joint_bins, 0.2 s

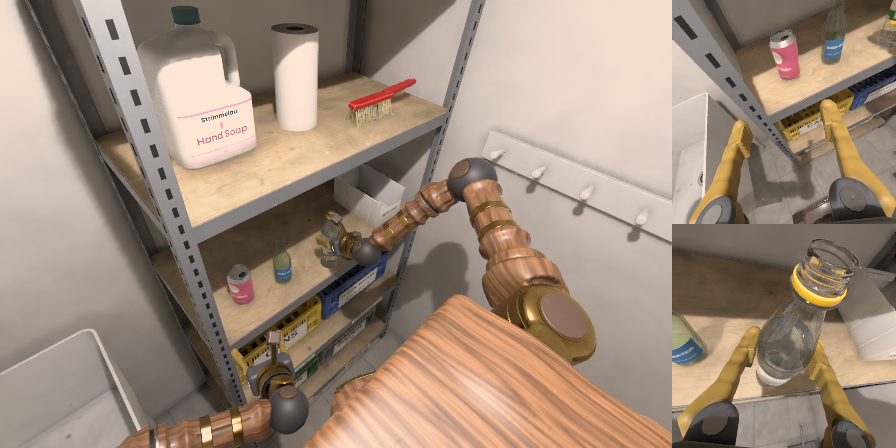R joints 103 47 30 103 2 53 134, 589 -379 128, 84 -22 -50, -25 -97 0, 56. L joints 68 17 67 118 -6 87 105, 438 -17 120, 85 -23 -47, -26 -96 0, 85. Torso joints 621. Camera 75 142 836, 51 -54 -67, -69 -72 6

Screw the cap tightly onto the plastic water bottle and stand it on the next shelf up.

135 130 123 147 127 139 128 134 128 128 128 127 128 127 128 218 128
